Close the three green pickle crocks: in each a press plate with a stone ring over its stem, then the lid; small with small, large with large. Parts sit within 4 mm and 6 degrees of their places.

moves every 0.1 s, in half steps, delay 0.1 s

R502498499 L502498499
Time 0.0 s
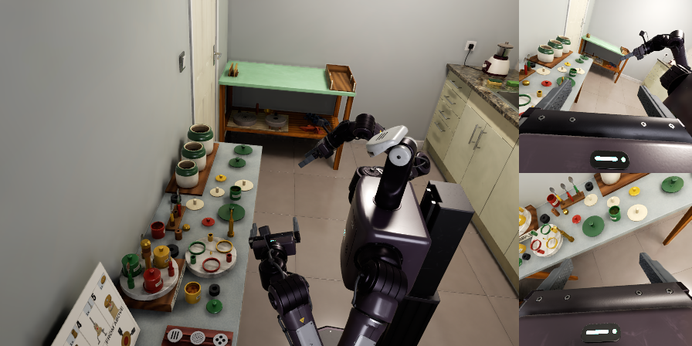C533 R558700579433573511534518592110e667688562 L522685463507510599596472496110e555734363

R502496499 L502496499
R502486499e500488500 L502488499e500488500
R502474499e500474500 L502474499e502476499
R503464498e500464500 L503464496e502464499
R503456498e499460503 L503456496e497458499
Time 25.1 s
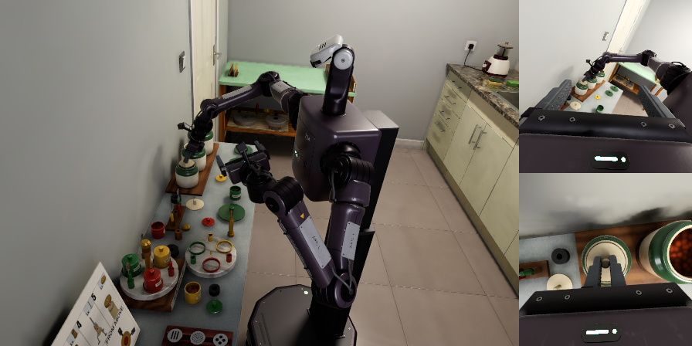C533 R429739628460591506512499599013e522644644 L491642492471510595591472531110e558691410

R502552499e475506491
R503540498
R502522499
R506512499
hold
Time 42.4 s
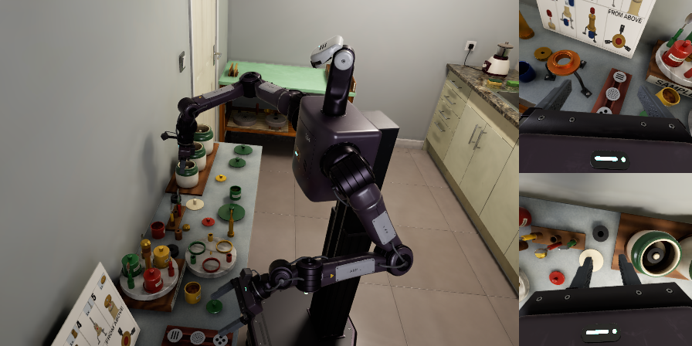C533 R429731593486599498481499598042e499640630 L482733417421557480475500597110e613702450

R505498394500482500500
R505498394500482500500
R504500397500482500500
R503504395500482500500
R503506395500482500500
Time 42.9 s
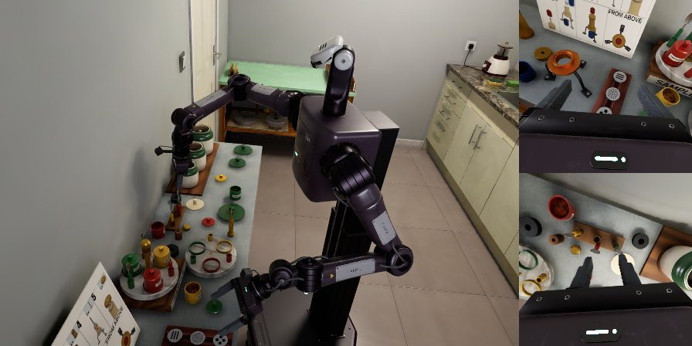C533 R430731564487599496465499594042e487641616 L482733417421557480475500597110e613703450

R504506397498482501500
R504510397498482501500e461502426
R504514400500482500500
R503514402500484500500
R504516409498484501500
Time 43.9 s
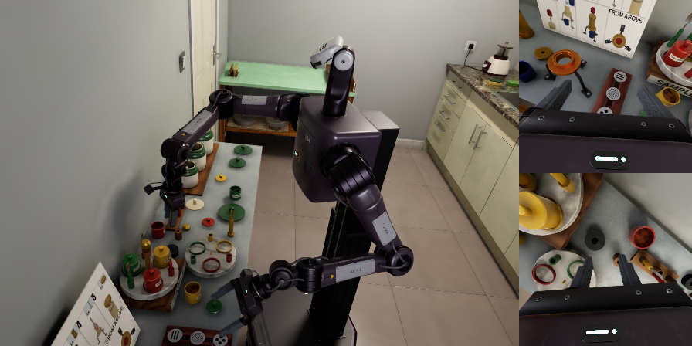C533 R431738520489599493442500582042e475645585 L482733417421557480475500597110e613703450

R502498503
hold
hold
hold
R502498503
R501498506
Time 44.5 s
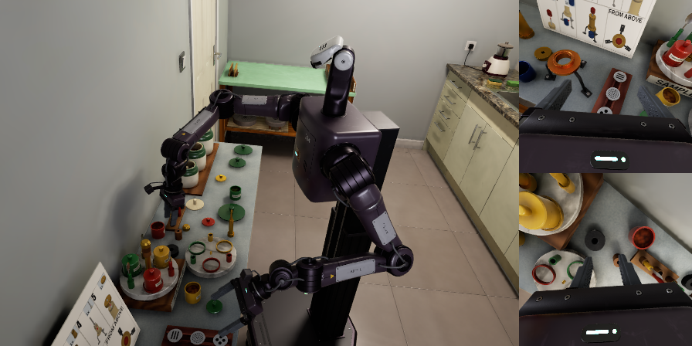C533 R431738521489599492442500581042e475645586 L482733417421557480475500597110e613703450

hold
hold
R502502499500500500529
R502512492
R504524486
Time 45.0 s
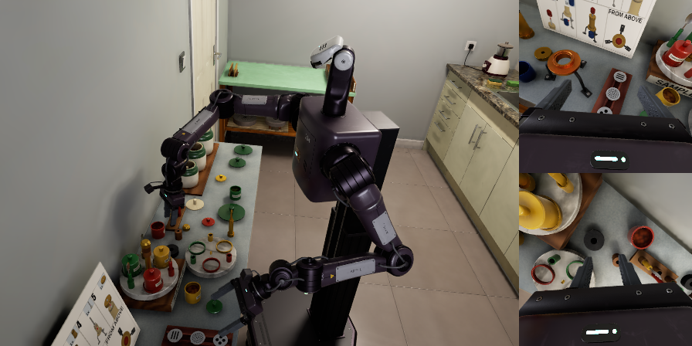C533 R430738521489599492442500582042e475646585 L482733417421557480475500597110e613703450

R502534483
R503538480
R504538482
R502538483
R501538486
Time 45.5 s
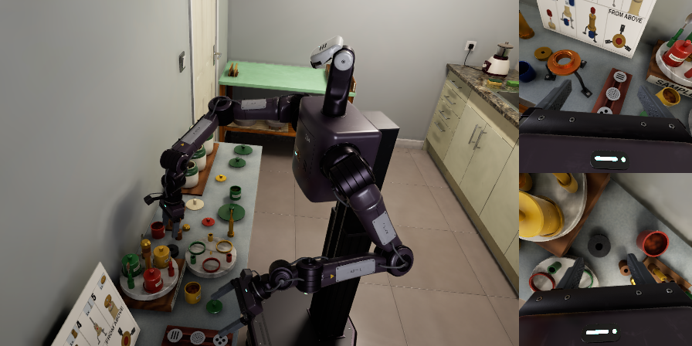C533 R431748516489599492442500582071e475652578 L482733417421557480475500597110e613703450

R502540487
R503540489
R502542492
R502542495
R503540496
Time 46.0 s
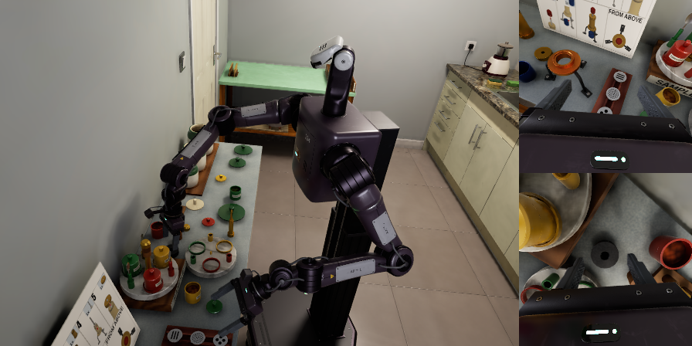C533 R431760512489599492442500582071e476659572 L482733417421557480475500597110e613703450

R502534499
R503528501
R504516503
hold
hold
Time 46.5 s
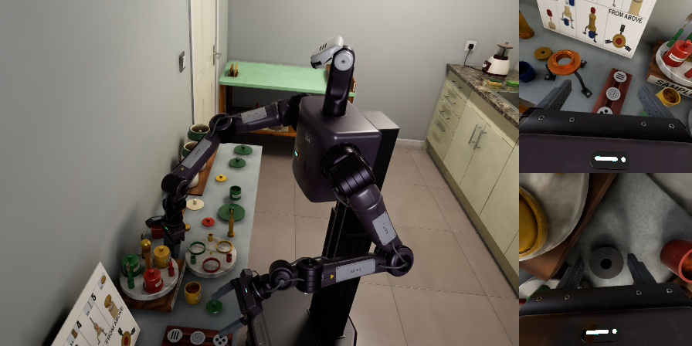C533 R431768512489599492442500582071e477662569 L482733417421557480475500597110e613703450

R501498502500500500476
hold
hold
hold
hold
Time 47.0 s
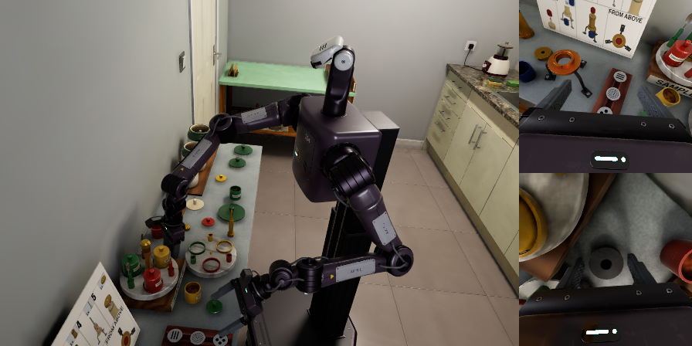C533 R431768512489599492442500582067e477662569 L482733417421557480475500597110e613703450

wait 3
R501496502
R501482502500502500490
R500462504500504500500
R502438512498508501500
R503418521498512501500
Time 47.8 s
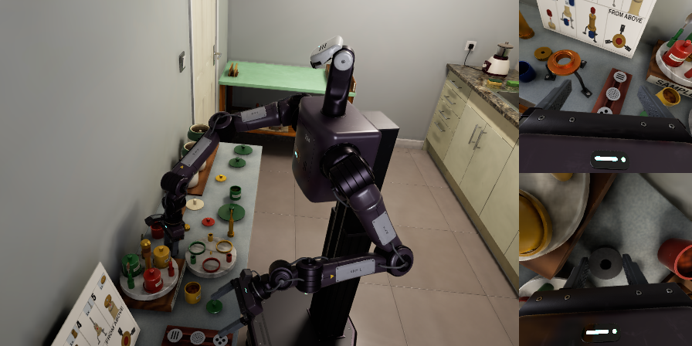C533 R431763512489599493444500583055e476658573 L482733417421557480475500597110e613703450

R502408536500514500500
R502410549502514499500
R503420563500514500500e501456559
R501428572500514500500e507458567 Le496502497
R500440582500514500500
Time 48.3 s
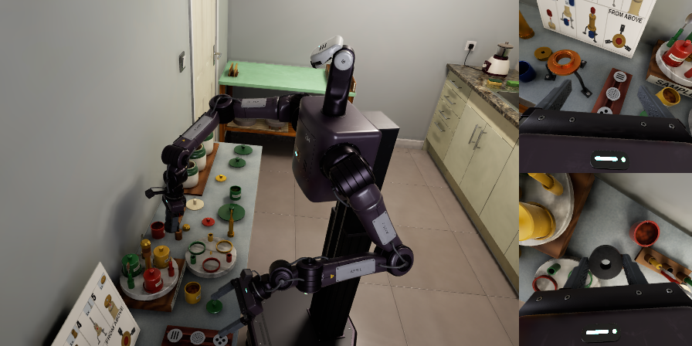C533 R431739525487599494455500590055e476646591 L482733417421557480475499597110e613702451

R502450590500514500500
R502456595500514500500
R502466598499514498500
R502472598500514500500
R502478598502514499500
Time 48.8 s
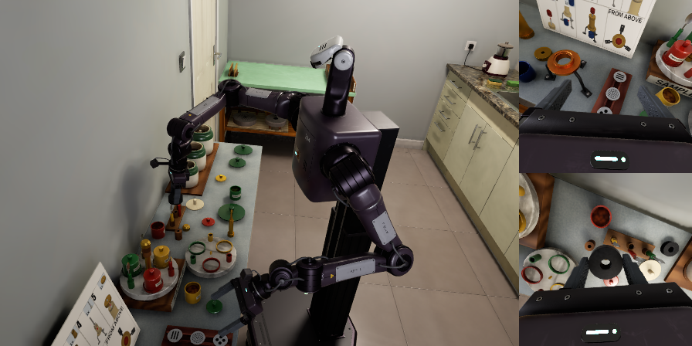C533 R431728550487599495468501595055e484641612 L482733417421557480475500597110e613703450

R501484600502514499500
R503488599500514500500
R504492598500514500500e542492550
R502494590500514500500
R500496571500510500500
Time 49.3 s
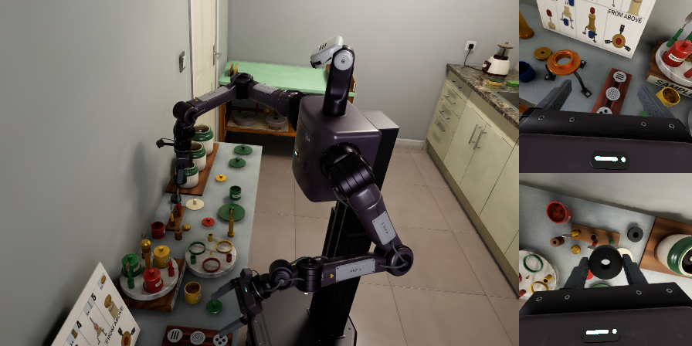C533 R431725578487599497481500598055e496639627 L482733417421557480475500597110e613703450

R502498549500506500500
R503498521501504502500
R502496503
hold
R502496499
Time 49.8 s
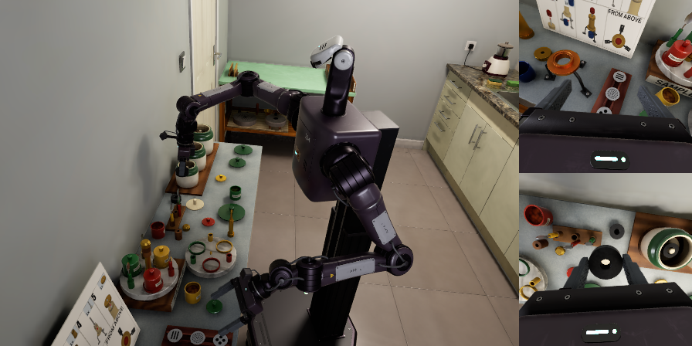C533 R431725587486599498486500599055e499640630 L482733417421557480475500597110e613703450

B500499500
B498493500
B494481500
B490467500
B488456499
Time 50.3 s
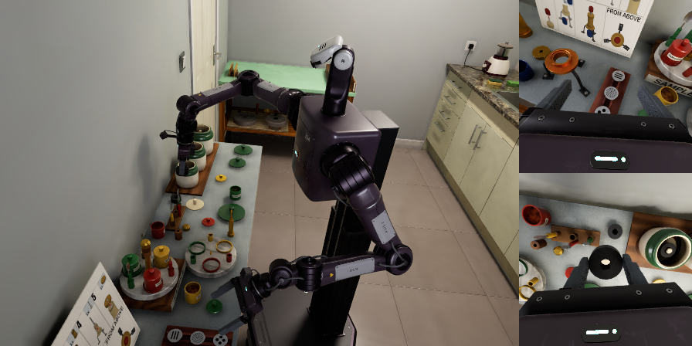C533 R431724591486599499486499599055e500640638 L483734421421558480475499597110e614703458

B486449499
R501500506499500498500 B485447499
B485448500
B486454500
B489463500
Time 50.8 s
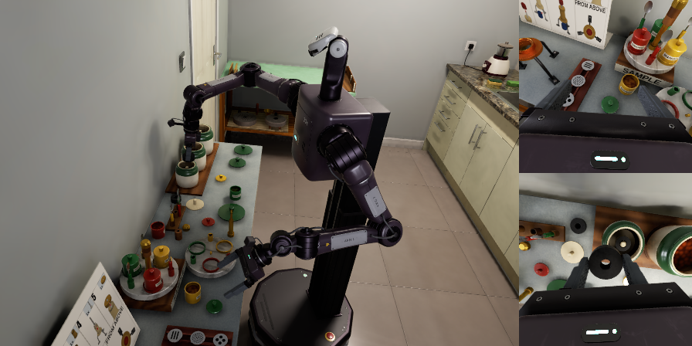C533 R434725623487599498486501599055e502640667 L485732453421557480475500597110e616703488

B493474499
B496487499
hold
hold
hold
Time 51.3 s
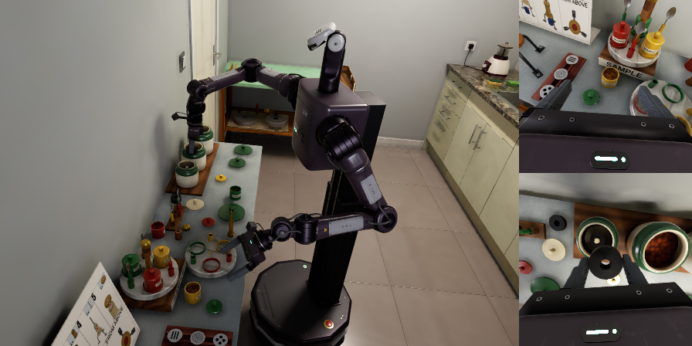C533 R435725633487599498486500599055e502640675 L485733462421557480475500597110e616703495

hold
hold
hold
hold
hold
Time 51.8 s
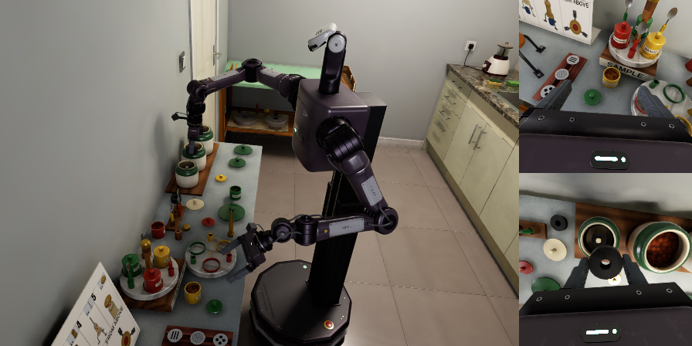C533 R435725633487599498486500599055e503640675 L485733463421557480475500597110e616703495

R503496501
R503496517500504500500
R504496539500510500500
R504496564500514500500
R504494585500518500500 L503498501
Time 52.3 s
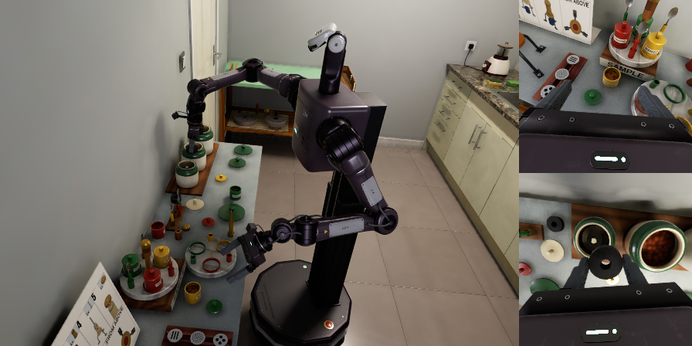C533 R435725637487599499490500600055e505640677 L485733462421557480475500597110e616703495

R503492597500522500500
R504490598501522502500
R504488598501522502500
R503488599500522500500
R503490599502522499500
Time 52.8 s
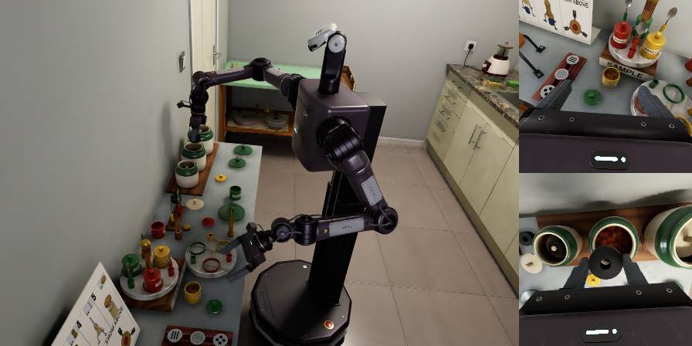C533 R435723663486599501510501600055e514641683 L485733462421557480475500597110e616703495

R503494599503524501500
R504500598501524502500
R504506598500522500500
R504512594500520500500
R504516585503520501500e483498491 Le498502501
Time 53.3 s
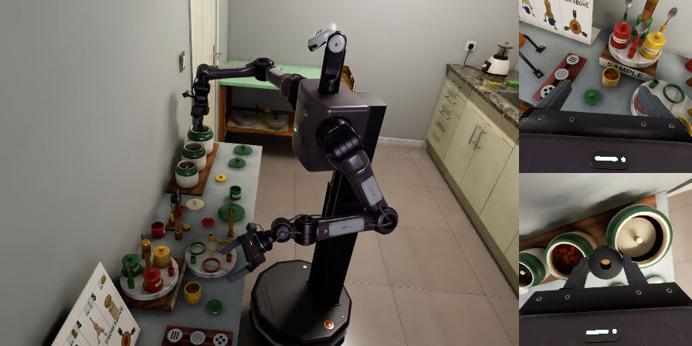C533 R436724692487599504531500595055e517641685 L485733462421557480475500597110e616703495

R502516565503516501500
R501510543501510502500
R504504520500506500500
hold
hold
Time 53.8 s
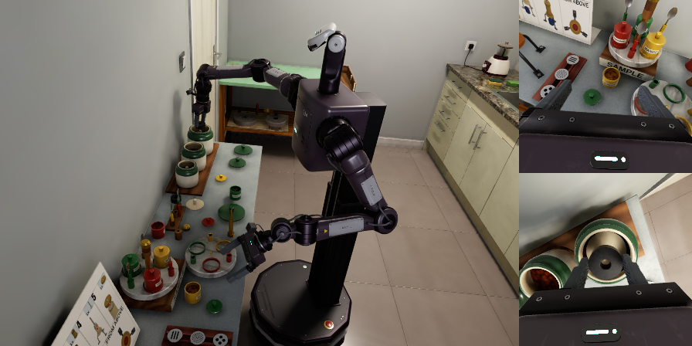C533 R436728708488599506543500590055e514642683 L485733462421557480475500597110e616703495

hold
hold
R503496496
R504496495
hold
hold
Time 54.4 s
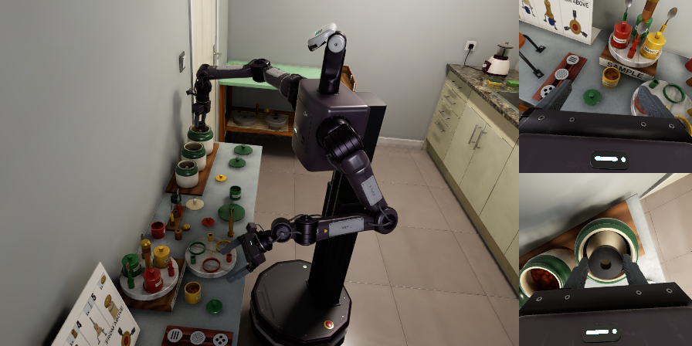C533 R436728707488599506544500590055e514642683 L485733462421557480475500597110e616703495

hold
R502510499
R502522499501500502500
R502528499
R503530501
R502528499
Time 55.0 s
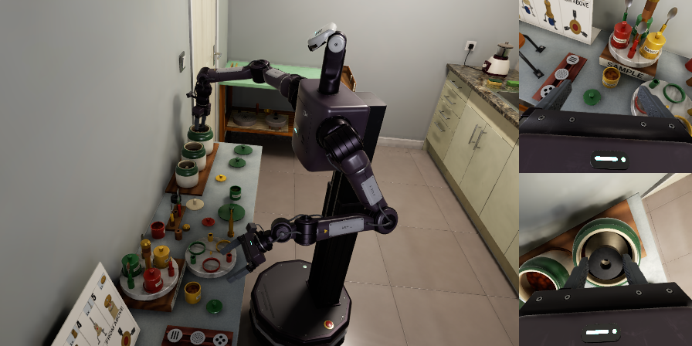C533 R436734707487599506543500590055e513644682 L485733462421557480475500597110e616703495

R503526498
R503522498
R503516498
R503508498
hold
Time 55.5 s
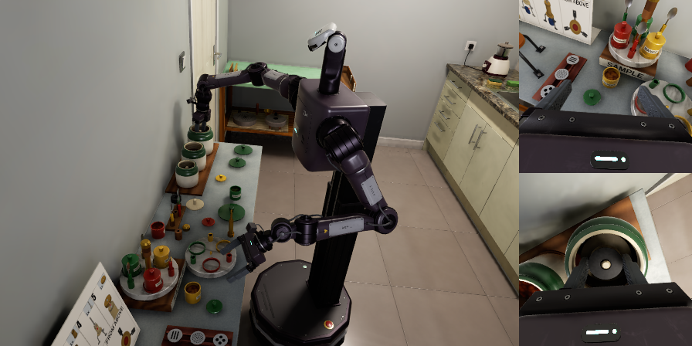C533 R436741708488599506544500590055e512646682 L485733462421557480475500597110e616703495

hold
hold
R502500499500500500510
R502500499500500500506
hold
hold
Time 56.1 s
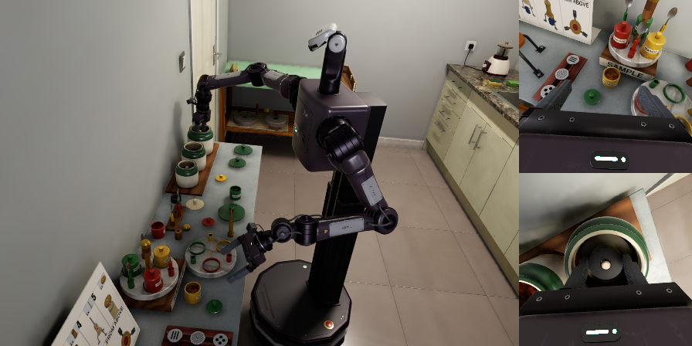C533 R436741708487599506544500590056e511646681 L485733462421557480475500597110e616703495

R503498498
hold
R503490498
R503480498
R502464499
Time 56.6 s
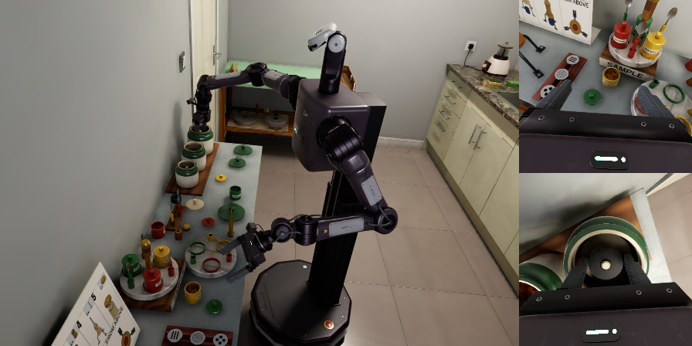C533 R436740707488599506544500590061e512645682 L485733462421557480475500597110e616703495

R502444499
R512438493503500505500
R532446484507500512500
R549458477510502517500
R563482469510502522500
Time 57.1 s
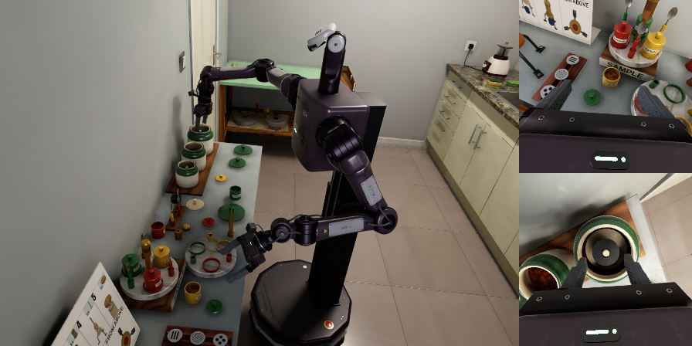C533 R440727705481598510544499590061e528642690 L485733462421557480475500597110e616703495

R572508460511500524500
R578524454513500523500e617508517
R579532453511500524500
R578538454511500524500
R577540457512500525500
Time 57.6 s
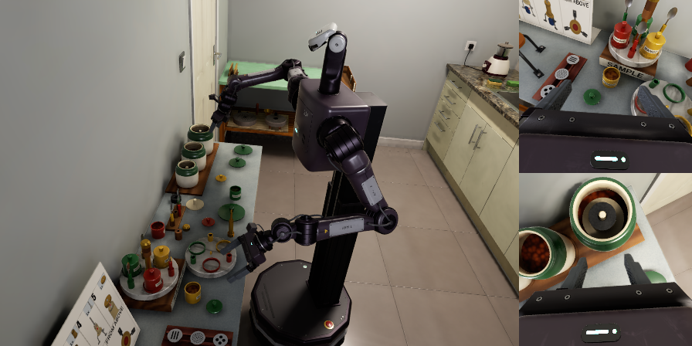C533 R461732695460589521545499589061e560643694 L485733462421557480475500597110e616703495

R573540459512500525500
R572542460511502524500e559488488
R565540464510502522500e543498490 Le500500500
R556536469509500520500e517500497
R549532473509500520500e475498505
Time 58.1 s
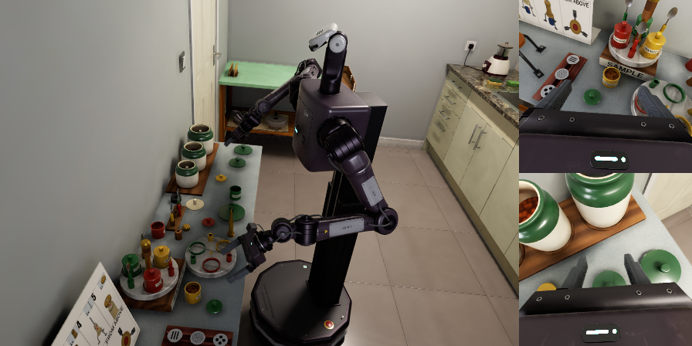C533 R480744684443576531547499588061e573641691 L485733462421557480475500597110e616703495

R542528481508502518500e422488516
R535524485508502514500e374490515
R532526484507500512500e354516506
R530526483506500515500e363544492
R526526485505502513500
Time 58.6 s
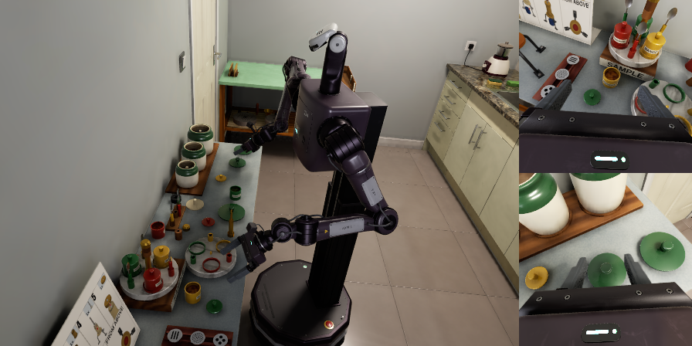C533 R491752679434565536547498588061e543643693 L485733462421557480475500597110e616703495

R523522487504502511500
R511508491
R503500498
hold
hold
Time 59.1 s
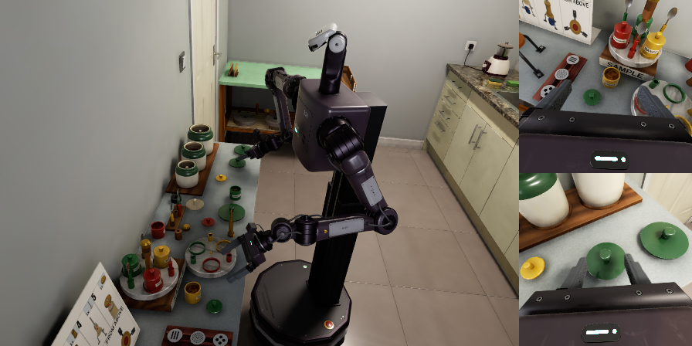C533 R495756677430560538548500588061e532652690 L485733462421557480475500597110e616703495

R499498498
hold
R499498498
R497498499
R500498500
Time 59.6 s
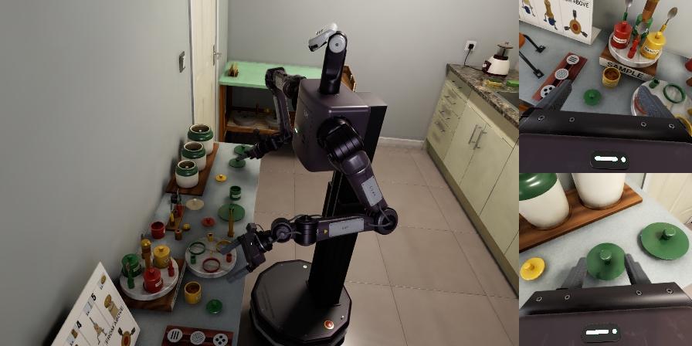C533 R494756677430560538548500588061e532652690 L485733462421557480475500597110e616703495

hold
hold
R493506504500500500485
R483514510
R474522515e502504499
R472528516500502500500e502508499
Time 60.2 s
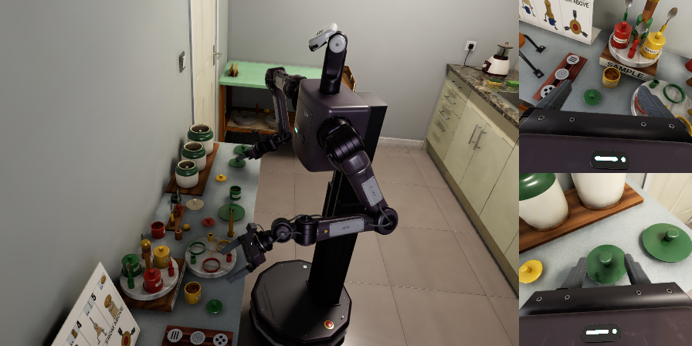C533 R491758679430560538548500588061e532652690 L485733462421557480475500597110e616703495

R483526510e495512496
R495520503e493514495
R499510498e498512497
Re500502500
R503498498
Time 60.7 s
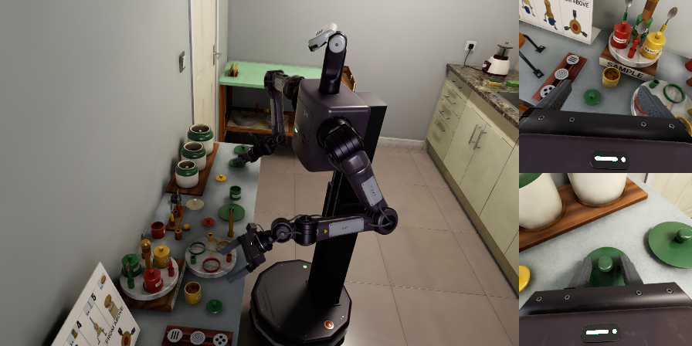C533 R487764681430560539548500588046e531655690 L485733462421557480475500597110e616703495

hold
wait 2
R503498501
R504498500
hold
hold
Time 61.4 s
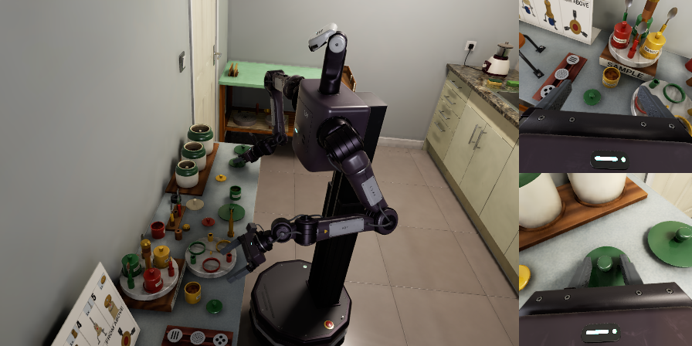C533 R488764681430560539548500588046e531655690 L485733462421557480475500597110e616703495

hold
R502498499500500500469
hold
hold
hold
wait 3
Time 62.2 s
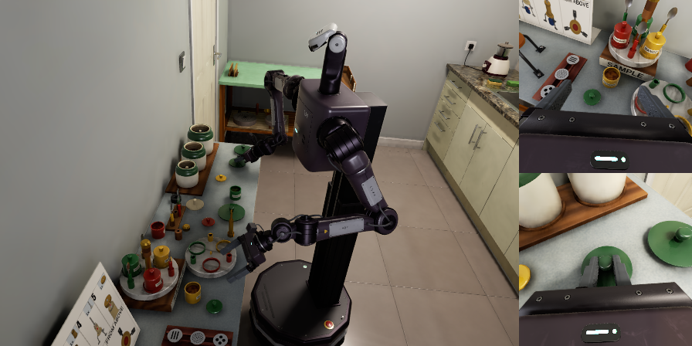C533 R488764681430560539548500588023e531655690 L485733462421557480475500597110e616703495

hold
R502492499500498500500
R500476496500494500500
R491454489501488502500
R482432480501482502500
R472420470498478501500e554428515 Le498500501
R462418461498476501500
